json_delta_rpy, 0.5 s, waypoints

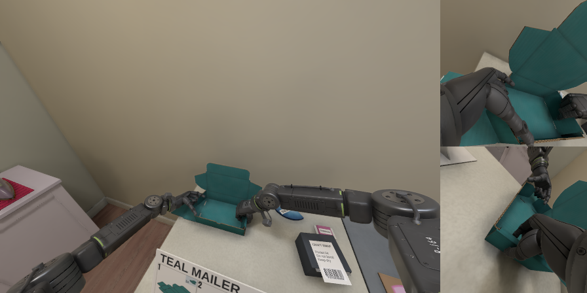R 476 -144 835, -4 -8 -100, 41 91 -9, 8, tips 12 24 105, 14 50 104, 5 39 55, -8 36 47, -18 34 43. L 565 38 865, -27 -91 -31, -96 22 19, 71, tips 10 26 96, 15 -77 106, 5 -39 65, -9 -34 56, -18 -33 50. Base. Camera 141 -9 1449, 83 -8 -55, -10 -100 0

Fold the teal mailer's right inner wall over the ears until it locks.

{"right": {"position": {"x": 0.1, "y": 0.2, "z": -0.7}, "rotation": {"roll": 0.3, "pitch": 0.0, "yaw": -0.1}, "grip": 0.00, "thumb": {"thumb_x": 2.0, "thumb_y": 12.6, "thumb_z": -3.3}, "index": {"index_x": 0.0, "index_y": -0.3, "index_z": -0.1}, "middle": {"middle_x": 0.0, "middle_y": -0.5, "middle_z": -1.1}, "ring": {"ring_x": -0.1, "ring_y": 0.4, "ring_z": -0.1}, "little": {"little_x": 0.4, "little_y": 0.0, "little_z": 0.3}}, "left": {"position": {"x": -0.5, "y": -0.6, "z": -3.3}, "rotation": {"roll": 0.0, "pitch": 0.8, "yaw": 0.0}, "grip": 0.95, "thumb": {"thumb_x": 0.1, "thumb_y": 0.3, "thumb_z": -0.6}, "index": {"index_x": -6.4, "index_y": -11.7, "index_z": -3.1}, "middle": {"middle_x": 0.0, "middle_y": 0.0, "middle_z": -0.1}, "ring": {"ring_x": -0.1, "ring_y": 0.0, "ring_z": 0.2}, "little": {"little_x": 0.7, "little_y": 0.9, "little_z": -0.8}}}
